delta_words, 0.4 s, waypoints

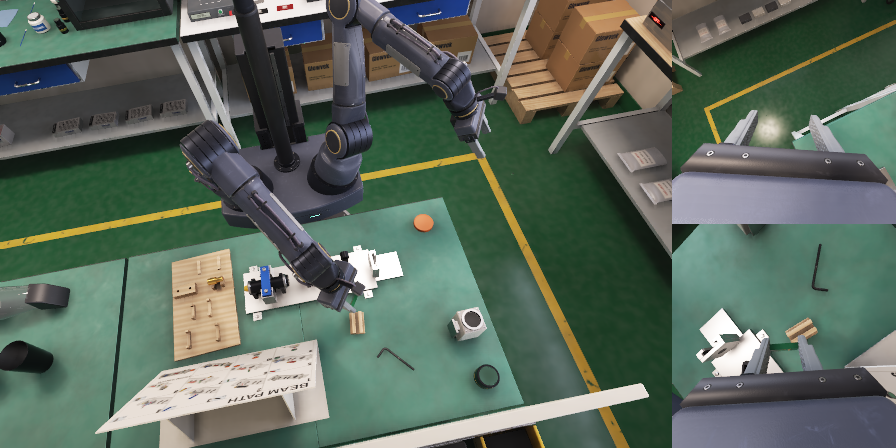R -11 946 312, 39 92 -9, -41 9 -91, 39. L 344 794 692, 53 84 -11, -33 8 -94, 74. Base. Camera 1049, -5 87 49, 100 6 0

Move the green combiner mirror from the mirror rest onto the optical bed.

R left 5 up 6 away 32 tipaway 2 cw 29 tipleft 8 close 38 L right 0 tipaway 0 B500500500
